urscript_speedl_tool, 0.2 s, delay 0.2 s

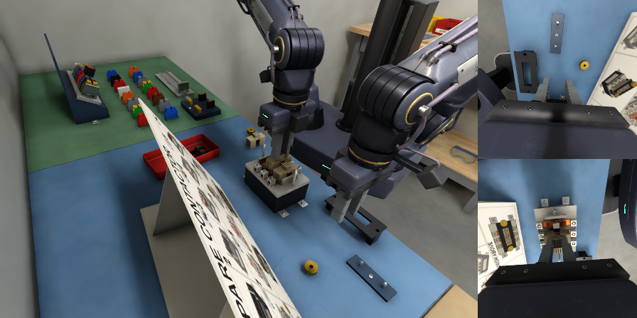R 110 360 497, 0 100 0, 84 0 55, 17. L 212 372 340, 0 100 0, -84 0 -55, 31. Camera 479, 3 61 79, 100 -5 0

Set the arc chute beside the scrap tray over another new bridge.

speedl(in_tool([-0.003, 0.000, 0.024, 0.00, 0.00, 0.00]), a=5) # right
rq_move(227) # right
speedl(in_tool([0.000, 0.000, 0.000, 0.00, 0.00, 0.00]), a=5) # left
rq_move(183) # left
